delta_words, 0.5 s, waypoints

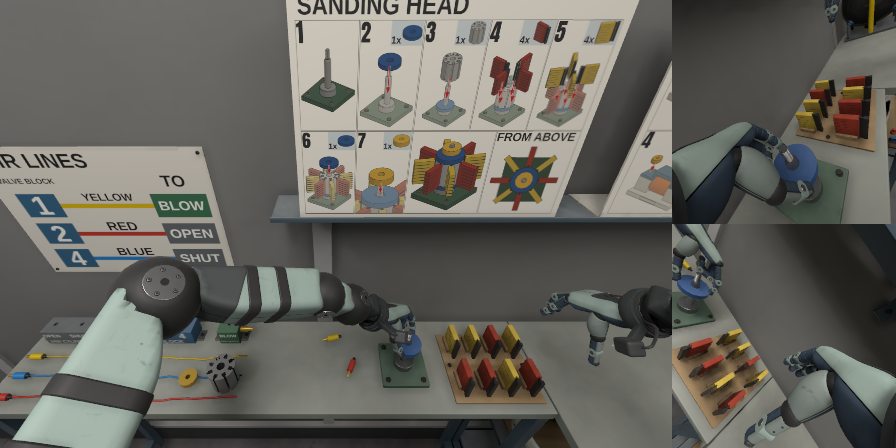R 407 451 310, -1 100 -1, -18 1 98, 81, tips 13 -10 103, 18 89 104, 3 90 105, -11 90 102. L 148 560 366, 33 91 -23, -58 0 -82, 32, tips 15 -9 105, 13 -69 105, 5 -38 53, -8 -36 47. Base. Head 0 35. Camera 654, 0 57 82, 100 0 0

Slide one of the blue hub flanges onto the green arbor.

R right 0 L down 44 close 15t501477496i502521496m500500500r500501501 B500500500
